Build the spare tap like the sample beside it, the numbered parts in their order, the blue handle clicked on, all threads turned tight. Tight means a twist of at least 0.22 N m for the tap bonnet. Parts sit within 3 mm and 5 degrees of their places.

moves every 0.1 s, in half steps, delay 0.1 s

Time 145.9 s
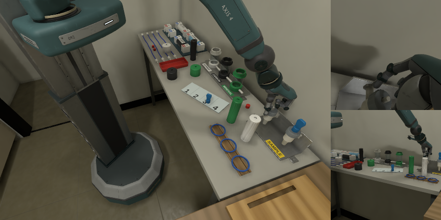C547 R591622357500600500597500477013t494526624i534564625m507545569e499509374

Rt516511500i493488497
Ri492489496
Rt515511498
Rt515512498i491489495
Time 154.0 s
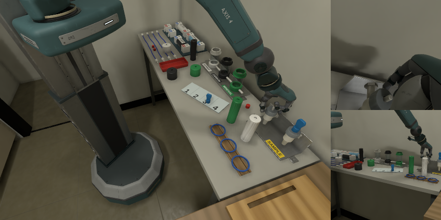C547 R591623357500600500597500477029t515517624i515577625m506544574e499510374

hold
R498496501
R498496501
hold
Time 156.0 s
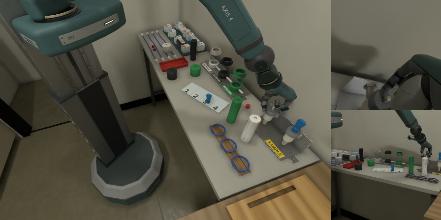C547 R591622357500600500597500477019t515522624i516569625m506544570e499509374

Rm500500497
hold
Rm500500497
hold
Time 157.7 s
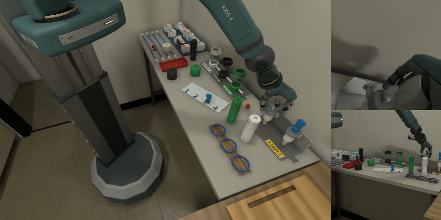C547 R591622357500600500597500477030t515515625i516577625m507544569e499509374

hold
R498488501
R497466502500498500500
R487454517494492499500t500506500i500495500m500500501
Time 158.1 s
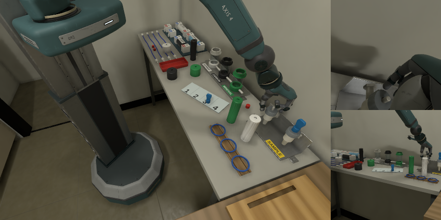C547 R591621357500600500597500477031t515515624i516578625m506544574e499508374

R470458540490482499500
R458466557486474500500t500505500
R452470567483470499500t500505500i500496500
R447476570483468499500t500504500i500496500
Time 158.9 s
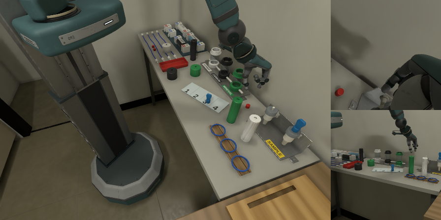C547 R575608377506598482599496512017t515525624i516569625m507544574e495484385

R425534549482470497500t500497501i500503501m500500501
R419548543481470495500t500496501
R418556539481470495500
R421556535482472497500
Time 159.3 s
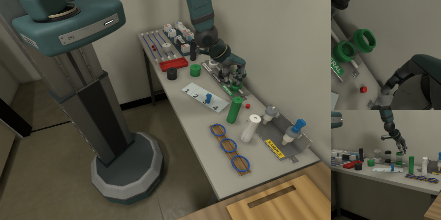C547 R560614387514594471594496534015t515526624i516568625m507544574e495482390

R427552531483476496500
R440544525486480497500i499500500
R455534519489484497500
R471520513494490499500
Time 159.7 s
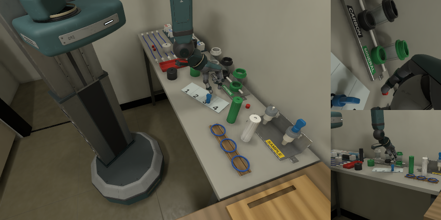C547 R546625393523590463586499551017t515524624i516570626m507544574e498489395

R487508506497496499500
hold
hold
R500500500
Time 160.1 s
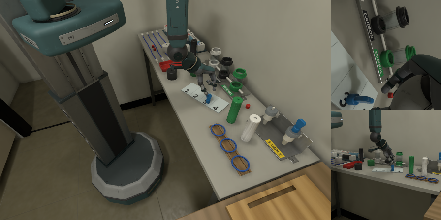C547 R542627394526588461584500555017t515524624i515570626m507544574e498491396

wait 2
R498516501
R498532501
R498536501
R498528501500500500500
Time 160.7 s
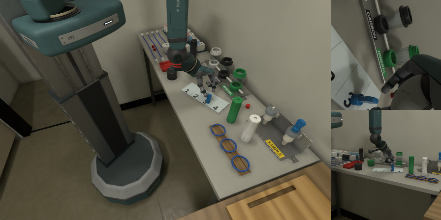C547 R542630395525589461584500555017t515524624i515570626m507544574e499494396

R499516503
R498506501
hold
hold
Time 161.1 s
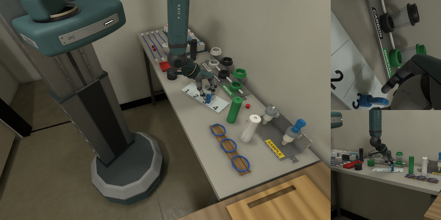C547 R542635395526589461583500555017t515524624i515570626m507544574e500498396

hold
Rt500505500i500494500
hold
Rt500505500i501494500
Rt500505500i501494500
Ri501494500
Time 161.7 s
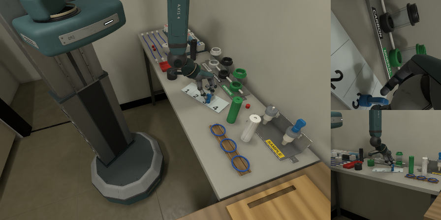C547 R542634395526589461584500555011t515528624i515565626m507544574e500498396

Rt499504500i500494500
Rt499505500i500494500
Rt500505500i501494500
Rt500505500i501494500
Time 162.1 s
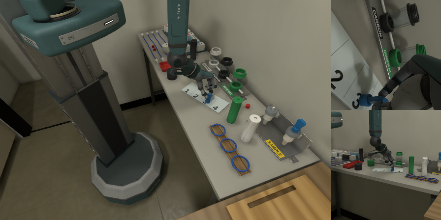C547 R542634395526589461584500555001t515534625i516557626m507544574e500498396

Rt501502499
Rt501506498i501492497m500500499
Rt501511496i501490496m500500497
R500488500t501513496i501492496
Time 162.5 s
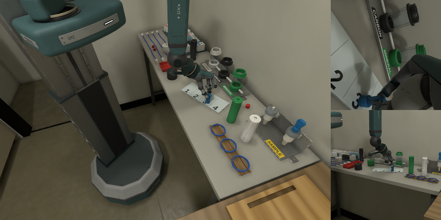C547 R542634395526589461584500555000t515534625i517554626m507544574e500498396

R500466500t501513496i501493497m500500497
R516446495500502500500i501494497m500500497
R540440485500504500500i501494497m500500497
R566444473500506500500
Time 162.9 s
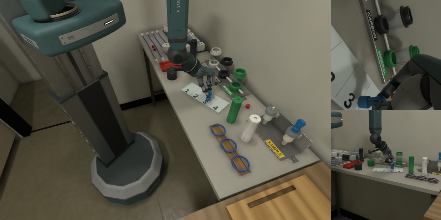C547 R542630395525589461584500555000t515534625i517551625m507544570e499492396

R587452465500508500500i501494497m500500497
R597460459500508500500
R596462454500508500500i501494497m500500497
R590462449500508500500
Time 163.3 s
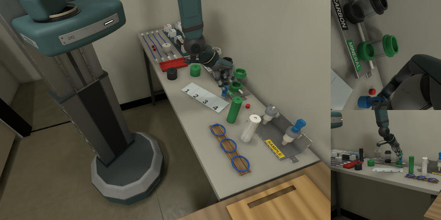C547 R559618388523589460586500550000t515534625i517551625m507544566e497486392

R585462440500510500500i501494497m500501497
R579462430500512500500
R571464421499512498500
R561466420499512498500
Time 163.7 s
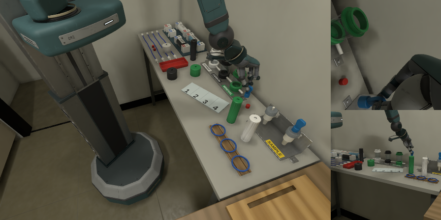C547 R577610376520589459590501544000t515534625i517551625m507545563e496486386

R553470427499510498500
R543476440500508500500
R532486457500506500500
R519494474
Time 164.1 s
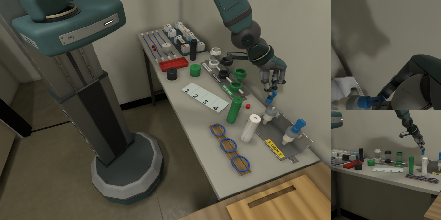C547 R588604361517589457593500537000t515534625i517551625m507545563e497489380

R509498488499502498500
hold
hold
hold
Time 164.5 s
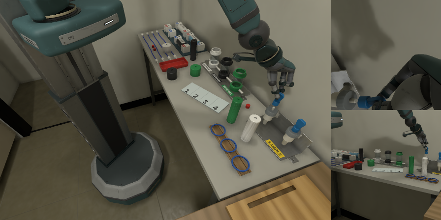C547 R591604358516589457593500536000t515534625i517551625m507545563e497491378

hold
R500502500
R500506500
R502510499
R502510499
R502510499
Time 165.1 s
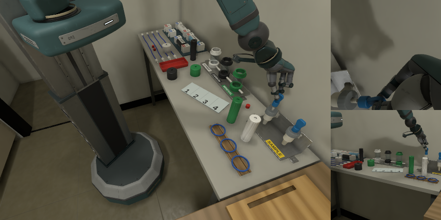C547 R591605358516589457593500536000t515534625i517551625m507545563e497492378

R501510502t502513496i501495497
R501510502
R500512500
R500512500
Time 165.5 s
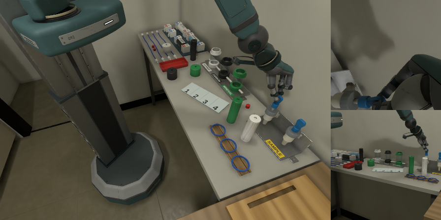C547 R591607358517589457593500536000t515534625i517551625m507545563e498494378

R500510500
R502508499
R500510500
R500510500
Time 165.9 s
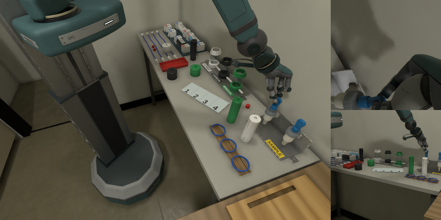C547 R591609358517589457593500536000t515534625i517551625m507545563e498496378

hold
hold
R502502499509510504500
R503500498518518506500t502511496i500497498
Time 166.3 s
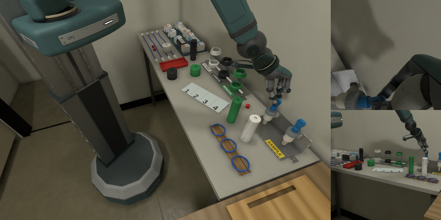C547 R591610357517589457593500536000t515534625i517551625m507545563e498497378

R502500496523524507500t502510497i500498499
R502500496520522506500
R502500499514514503500t502509498m500500501
R500502500i500498499
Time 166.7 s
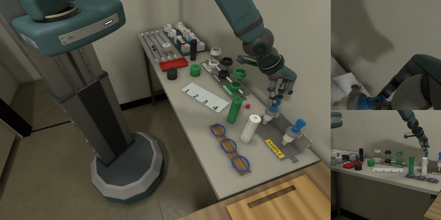C547 R592610357508594466597500523000t515534625i517552626m507545563e498498377

Ri500499499m500500502
Ri500499499
Rt502508498i500499499
Ri500499499
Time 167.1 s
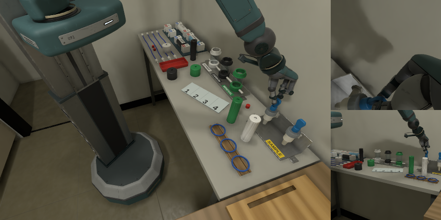C547 R592610357506595469598500519000t515534625i517552626m507545565e498498377

Ri500499499m500500501
Ri500499499
Rt501506498
Rt500502499i500499500
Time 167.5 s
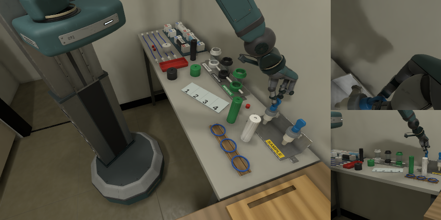C547 R592610357506595469598500519000t515533625i517552626m507545566e498498377

Rt500499500i500501500m500500499
Rt500497500i499503501
R500500500500500500500t500495500i499505501
Rt501485499i498525500m500499504
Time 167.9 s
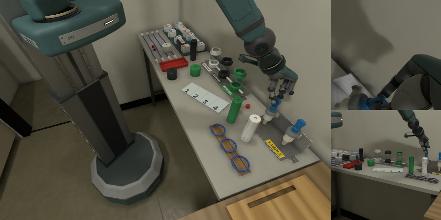C547 R592610357506595469598500519003t515530625i516553626m507545565e498498377

Rt501485500i499524499m500499507
Rt500493500i499515498m500499507
Rt500501500i500504499m500500505
hold
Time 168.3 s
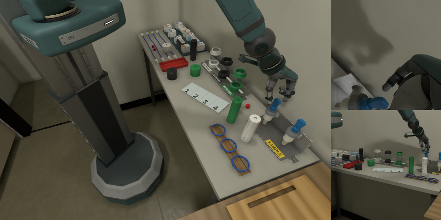C547 R592610357506595469598500519027t515517625i515574625m507543571e498498377

Ri500499500
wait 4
R497500499503502501500
R494500501506506501500
R490502499510512501500
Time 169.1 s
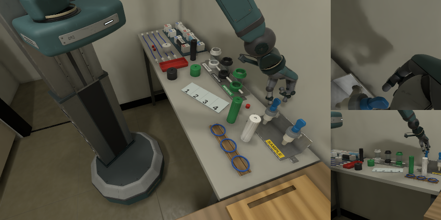C547 R591610357505595470598500518023t515520624i515574625m507544574e498498377

R488502500513514502500
R488502500511514503500
R490502499508510502500
R494502499504506500500
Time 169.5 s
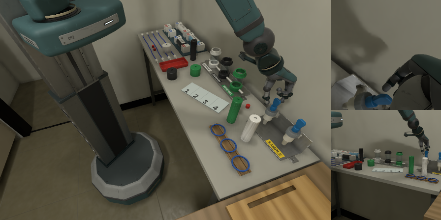C547 R589611358502597477600500509023t515520624i515574625m507544574e498497376

hold
hold
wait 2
R498508501
R497516499501502502500
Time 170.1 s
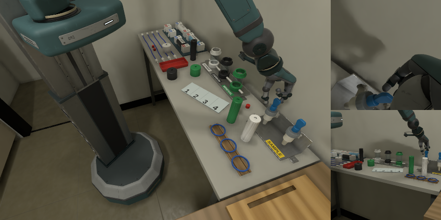C547 R589611358502598478600500507023t515520624i515574625m507544574e498497376

R497516499
R500512500
R498512501
R498512501
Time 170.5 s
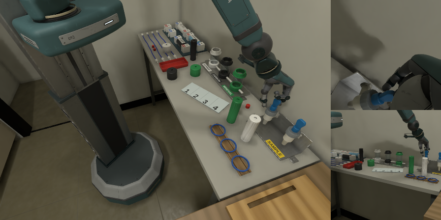C547 R588614358501598479600501506023t515520624i515574625m507544574e498499376

R498516501m499500501
R496520500m499500502
R494524501
R494528501
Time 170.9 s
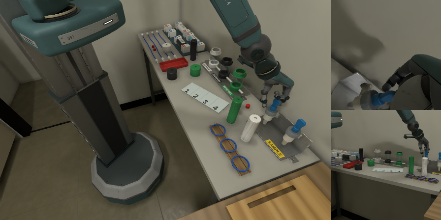C547 R589615358502598479600499506023t515520624i515574625m506543571e499500376

R494534501m500500504
R492536503m500501505
Rm500500507
hold
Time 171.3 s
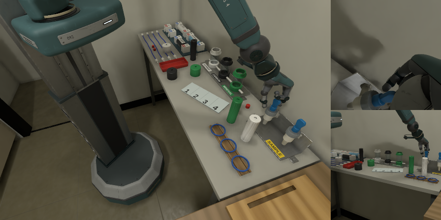C547 R589615358503598479600498506023t515520624i515574625m506544570e499501376

Rm500500508
Rm499500509
R491532501
R493518500m499501509
R494502499m500501509
R497482499m500502508
R499462498
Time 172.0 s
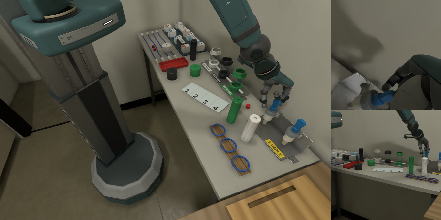C547 R588614358502598479600499506023t515520624i515574625m506542575e498500376

R501436494m500500502
R500422488500502500500m500500499
R501422476500504500500m500499497
R502432466500506500500
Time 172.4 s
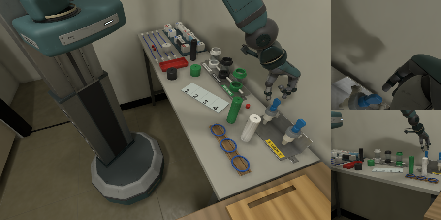C547 R588603357501598479600500506023t515520624i515574625m506544580e496491376

R503448467m500499498
R501462476m500500498
R500478486501502502500m500500498
hold
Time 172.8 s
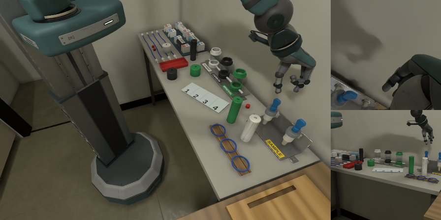C547 R589592351501598479600500503023t515520624i515574625m506543577e493484374

R499500498500500500500m500500499
Rm500501499
hold
hold
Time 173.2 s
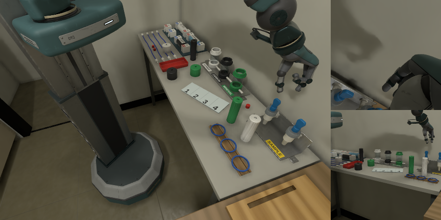C547 R589590350500598479600500503023t515520624i515574625m506543575e493483374

hold
hold
hold
hold
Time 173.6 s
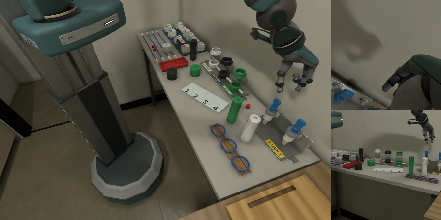C547 R589590350500598479600500503023t515520624i515574625m506544575e493483374

hold
hold
hold
hold
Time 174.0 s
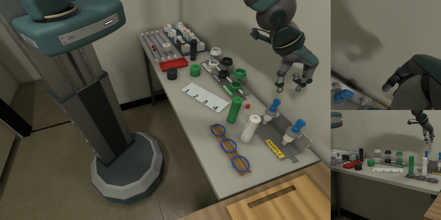C547 R589590350500598479600500503023t515520624i515574625m506544575e493483374

done
